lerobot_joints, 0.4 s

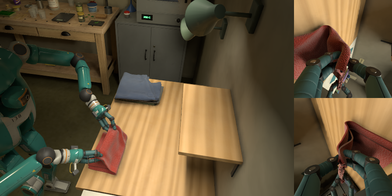R joints 34 38 -33 109 31 -47 -143, 554 -86 900, 71 49 -50, -57 -1 -82, 1, tips 0 -9 143, 12 8 145, -12 10 146. L joints 52 52 -61 108 10 -36 -104, 569 84 906, 77 -47 -43, 48 -1 87, 2, tips 0 9 144, 12 -11 147, -12 -8 146. Torso joints 486. Base. Camera 865 -614 1783, -13 74 -66, 98 20 3
{"right_j1.pos": 33.8, "right_j2.pos": 37.7, "right_j3.pos": -32.7, "right_j4.pos": 108.6, "right_j5.pos": 31.3, "right_j6.pos": -47.5, "right_j7.pos": -143.1, "right_grip.pos": 1, "right_thumb_x.pos": 0.0, "right_thumb_y.pos": -8.7, "right_thumb_z.pos": 143.3, "right_index_x.pos": 11.5, "right_index_y.pos": 8.0, "right_index_z.pos": 145.0, "right_middle_x.pos": -11.5, "right_middle_y.pos": 10.1, "right_middle_z.pos": 145.6, "left_j1.pos": 51.7, "left_j2.pos": 52.0, "left_j3.pos": -61.4, "left_j4.pos": 107.9, "left_j5.pos": 9.6, "left_j6.pos": -36.3, "left_j7.pos": -103.5, "left_grip.pos": 2, "left_thumb_x.pos": 0.0, "left_thumb_y.pos": 9.5, "left_thumb_z.pos": 144.3, "left_index_x.pos": 11.5, "left_index_y.pos": -11.4, "left_index_z.pos": 147.0, "left_middle_x.pos": -11.5, "left_middle_y.pos": -7.8, "left_middle_z.pos": 145.8, "t1.pos": 485.6, "forward.pos": 0.0, "left.pos": 0.0, "turn_left.pos": 0.0}

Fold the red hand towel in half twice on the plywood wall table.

{"right_j1.pos": 31.2, "right_j2.pos": 37.6, "right_j3.pos": -33.7, "right_j4.pos": 109.5, "right_j5.pos": 30.2, "right_j6.pos": -47.1, "right_j7.pos": -142.1, "right_grip.pos": 0, "right_thumb_x.pos": 0.0, "right_thumb_y.pos": 14.8, "right_thumb_z.pos": 128.8, "right_index_x.pos": 11.5, "right_index_y.pos": -10.5, "right_index_z.pos": 135.3, "right_middle_x.pos": -11.5, "right_middle_y.pos": -10.2, "right_middle_z.pos": 135.4, "left_j1.pos": 51.0, "left_j2.pos": 52.8, "left_j3.pos": -63.0, "left_j4.pos": 109.0, "left_j5.pos": 12.5, "left_j6.pos": -36.7, "left_j7.pos": -103.0, "left_grip.pos": 0, "left_thumb_x.pos": 0.0, "left_thumb_y.pos": -17.0, "left_thumb_z.pos": 128.6, "left_index_x.pos": 11.5, "left_index_y.pos": 12.9, "left_index_z.pos": 134.7, "left_middle_x.pos": -11.5, "left_middle_y.pos": 13.1, "left_middle_z.pos": 134.9, "t1.pos": 485.6, "forward.pos": 0.0, "left.pos": 0.0, "turn_left.pos": 0.0}
